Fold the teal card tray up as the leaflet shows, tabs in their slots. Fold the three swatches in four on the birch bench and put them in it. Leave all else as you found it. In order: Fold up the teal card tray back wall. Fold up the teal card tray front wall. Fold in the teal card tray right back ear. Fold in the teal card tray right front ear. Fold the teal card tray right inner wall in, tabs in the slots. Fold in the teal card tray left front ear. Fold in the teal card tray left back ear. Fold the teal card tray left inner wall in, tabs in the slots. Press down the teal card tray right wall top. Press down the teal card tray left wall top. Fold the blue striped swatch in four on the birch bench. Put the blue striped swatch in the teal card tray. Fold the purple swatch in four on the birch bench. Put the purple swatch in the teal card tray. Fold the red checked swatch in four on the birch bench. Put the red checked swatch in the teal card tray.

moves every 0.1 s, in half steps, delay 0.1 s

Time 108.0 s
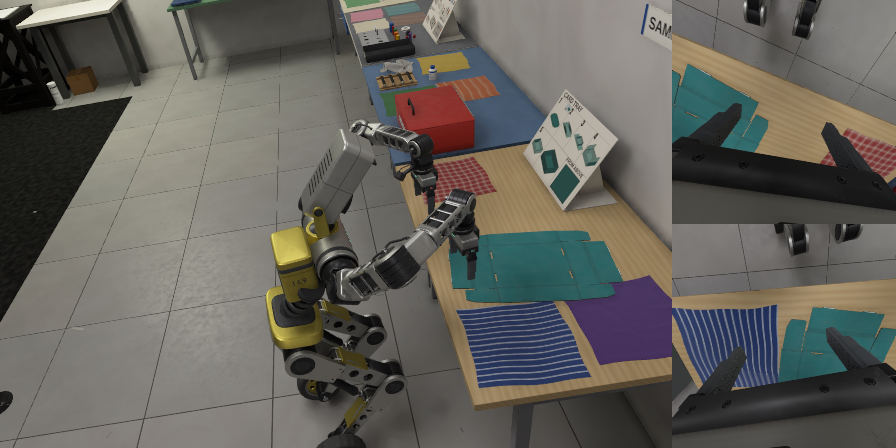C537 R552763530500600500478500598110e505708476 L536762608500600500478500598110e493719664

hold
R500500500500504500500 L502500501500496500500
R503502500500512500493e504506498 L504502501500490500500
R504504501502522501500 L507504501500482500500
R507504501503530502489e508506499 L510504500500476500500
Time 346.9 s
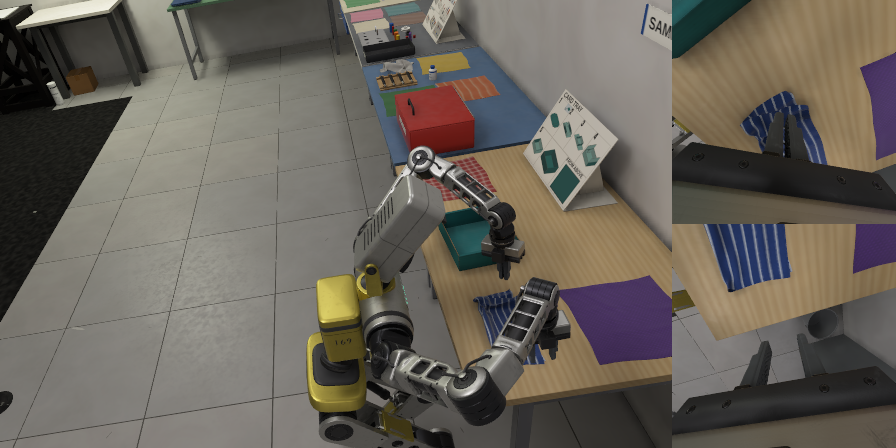C537 R583772451509600500600491503036e532721395 L584787536506600493578491438004e537714595

L496520492503530502500
L495522491505534504500
L496522492506534502495
L496522492504534501500
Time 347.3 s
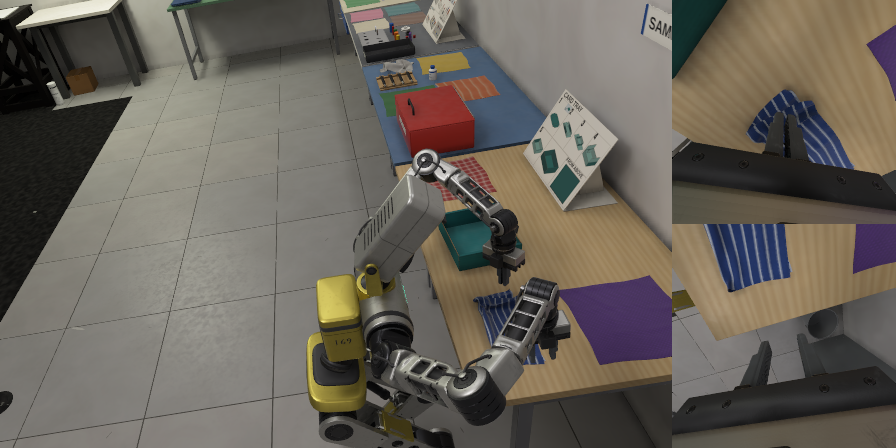C537 R583772451509600500600491503036e532721395 L583791535503600496561495421000e540717593

L496522492504534501500
L496522492506534502500
L496522492506532502500
L495518493503526502500
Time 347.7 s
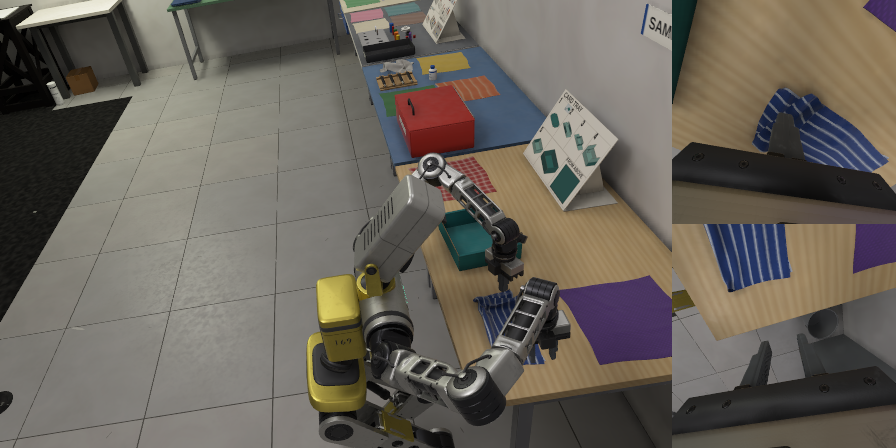C537 R583772451509600500600491503036e532721395 L582796533501600499539499408000e544720591

L497514495502518501500
L499520494
L501528493500502500500
L499526494
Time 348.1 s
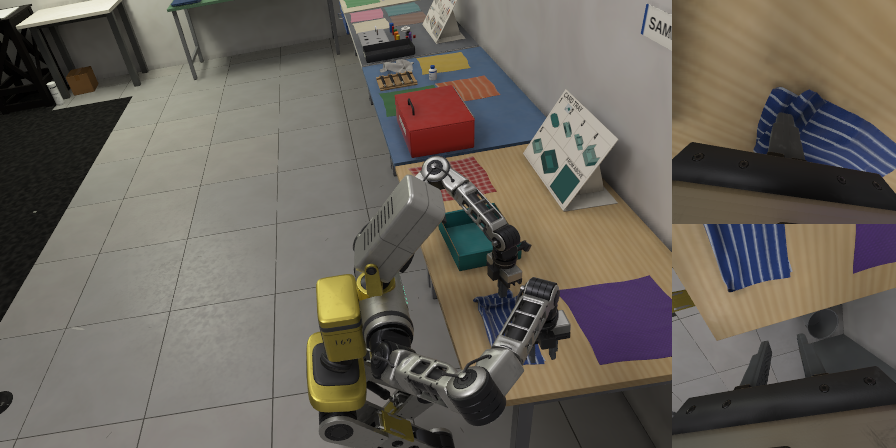C537 R583772451509600500600491503036e532721395 L582801532500600500531500405000e546722590

L500520497
L498512499500500500500
L500506500
L502502504
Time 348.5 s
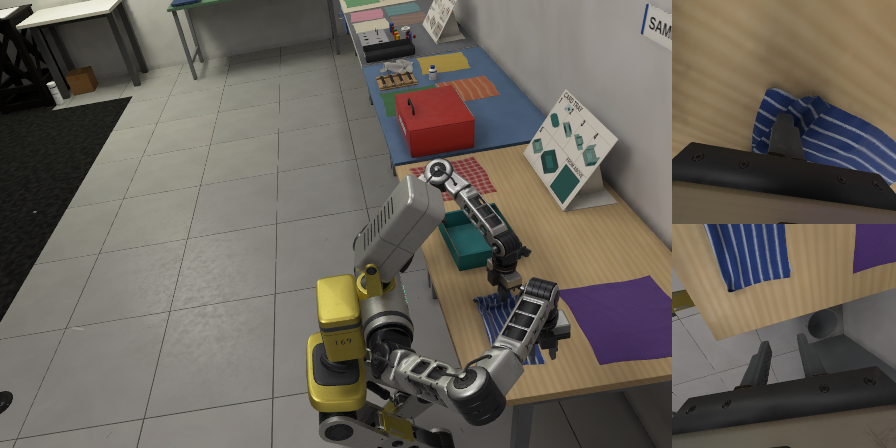C537 R583772451509600500600491503036e532721395 L582804531500600500531500405000e547723589

L500502510
L501502518
L501502524
L500502526e488496516
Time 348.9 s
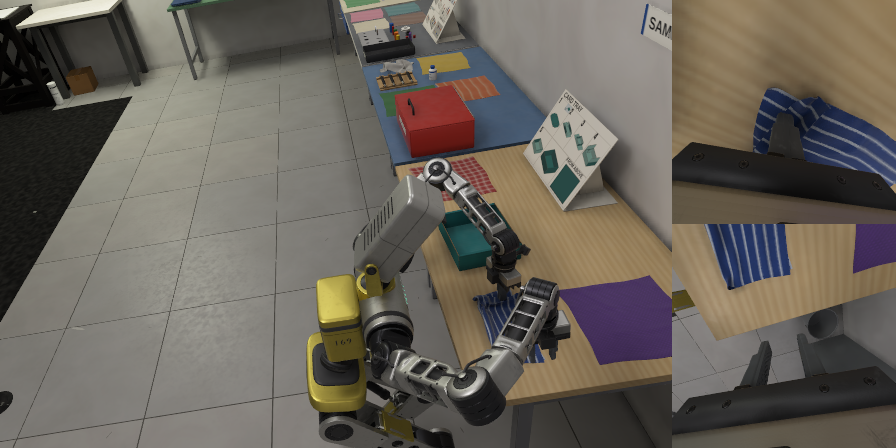C537 R583772451509600500600491503036e532721395 L582804534500600500531500405000e546724592

L499502527
L500502528
L500502528
L500502526
